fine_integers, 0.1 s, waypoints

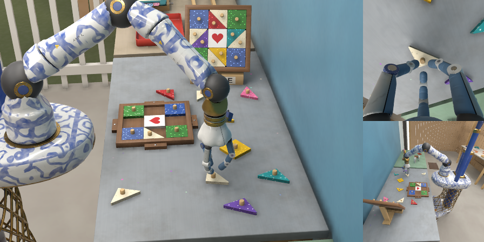R 577 -113 52, -1 1 -100, 46 -89 -1, 23, tips 0 -19 147, 17 10 146, -17 10 146. Base. Camera 432 -1361 991, 4 85 -53, 100 -6 -2
57698,-11316,5227,-30423,-7437,62,2261,0,-1887,14659,1693,977,14647,-1689,973,14643,0,0,0

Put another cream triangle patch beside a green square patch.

57699,-11231,4290,-30446,-7425,122,2271,0,-1971,14660,1702,1030,14653,-1716,1036,14648,12,45,1
